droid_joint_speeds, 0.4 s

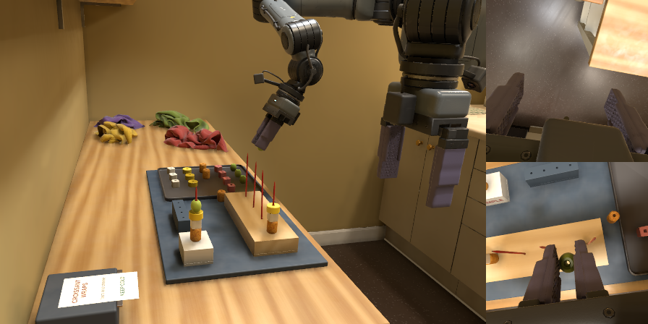R joints 91 39 -112 131 -73 -44 1, 418 -163 205, 50 0 -86, 0 -100 0, 20. L joints -36 122 25 123 -64 13 143, 390 372 293, 0 0 -100, 0 -100 0, 94. Torso joints 712. Base. Camera 746 806 471, -27 -92 -30, -96 27 4

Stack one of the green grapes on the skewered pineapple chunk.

[0.29, -0.88, -0.21, -0.37, 0.08, 0.34, 0.55, 0.81, 0.01, 0.00, 0.00, 0.00, 0.00, 0.01, 0.00, 0.00, -0.002, 0.000, 0.000, 0.000]
